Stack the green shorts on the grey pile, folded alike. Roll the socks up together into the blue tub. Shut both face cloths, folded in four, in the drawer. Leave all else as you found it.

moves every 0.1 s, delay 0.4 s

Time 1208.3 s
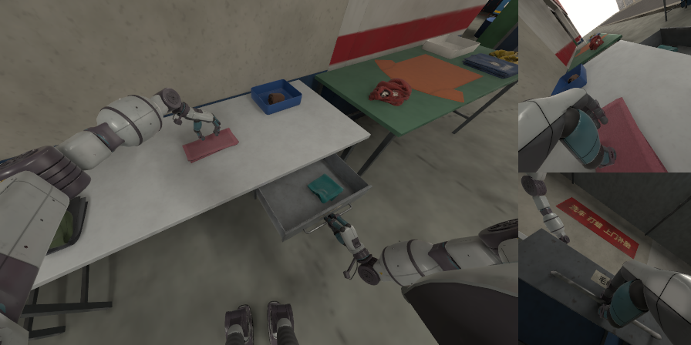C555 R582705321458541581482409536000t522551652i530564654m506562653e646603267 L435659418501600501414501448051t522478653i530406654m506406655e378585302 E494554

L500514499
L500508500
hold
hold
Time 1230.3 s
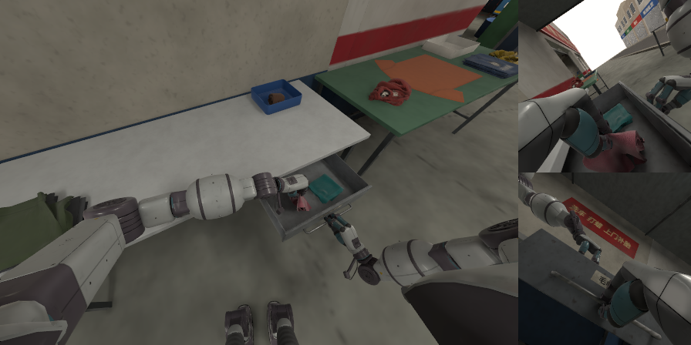C555 R582705321458541581482409536000t521551652i530563654m506562653e646603267 L546680344529594515416533456000t521458654i530438655m508438655e400622290 E494554

L497486498496500509500t501486496i499507497
L497487498495500509500t501487497i499506498
L498487499495500508500m500503498
L498488499496500508500t501488497i500505498
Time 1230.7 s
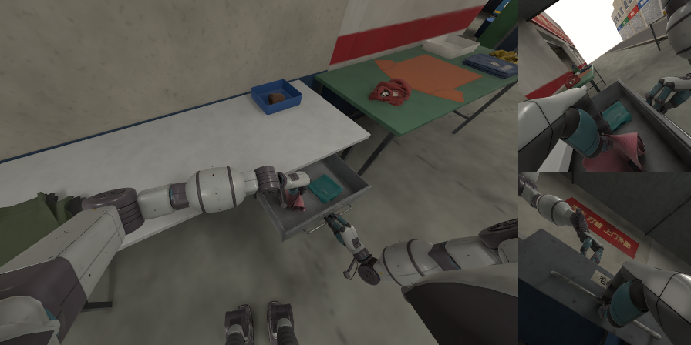C555 R582705321458541581482409536000t521551652i530563654m506562653e646603267 L545675343521597511414524455000t521460654i530439654m506439655e400617295 E494554

L498490499496500507500e507484515
L499493499497500505500i500505498m500503499e505487512
L499496500t501488497
hold
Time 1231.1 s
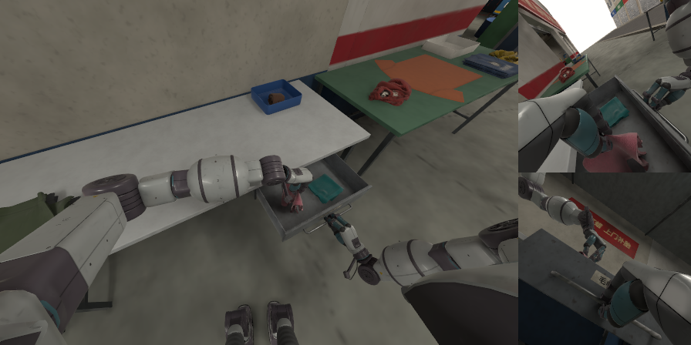C555 R582705321458541581482409536000t521551652i530563654m506562653e646603267 L543670342509599505412510454001t520460655i529438655m506439655e402610302 E494554

Lt501488497
hold
hold
hold
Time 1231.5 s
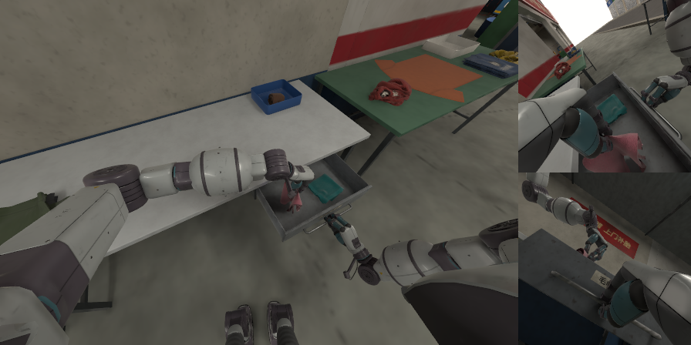C555 R582705321458541581482409536000t521551652i530563654m506562653e646603267 L542667342503600502412504453001t521461655i530440654m506439655e404605306 E494554

hold
hold
hold
hold
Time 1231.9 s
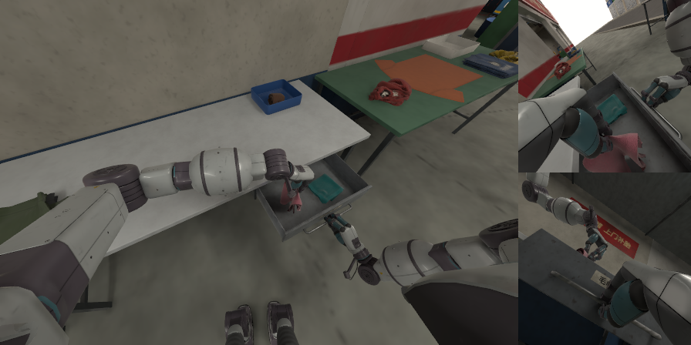C555 R582705321458541581482409536000t521551652i530563654m506562653e646603267 L542667342503600502412504453001t521461655i530440654m506439655e404605307 E494554

hold
hold
hold
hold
